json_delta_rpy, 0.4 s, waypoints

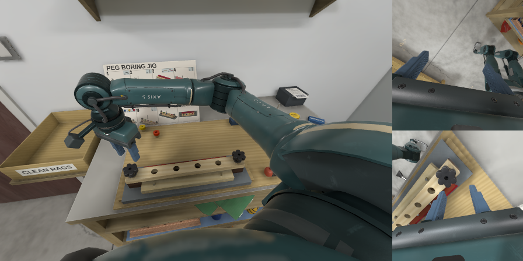R 452 -53 140, 1 -3 -100, 85 52 0, 47. L 271 514 289, 0 0 -100, 0 -100 0, 110. Base. Head -36 42. Camera 97 -49 496, 60 -44 -67, -59 -81 0

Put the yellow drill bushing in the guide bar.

{"right": {"position": {"x": 127.6, "y": -59.3, "z": -35.4}, "rotation": {"roll": -4.0, "pitch": -2.6, "yaw": 26.8}, "grip": 0.40}, "left": {"position": {"x": 0.2, "y": -0.2, "z": 0.1}}, "base": {"forward": -0.2, "left": -0.1, "turn_left": 0.0}}
